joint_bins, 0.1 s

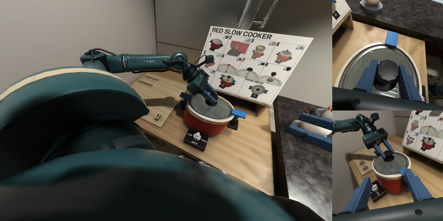R joints 36 26 -19 117 -90 75 -29, 430 -32 279, 12 94 -32, 99 -13 0, 60. L joints 57 75 -61 114 -65 44 -43, 459 202 188, 34 -75 -57, -91 -41 0, 37. Torso joints 459. Base. Head 50 49. Camera 80 60 504, 42 51 -75, 77 -64 0

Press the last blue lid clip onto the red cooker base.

128 128 128 128 128 128 128 138 128 128 128 127 129 129 128 77 128 128 128 128 128 128
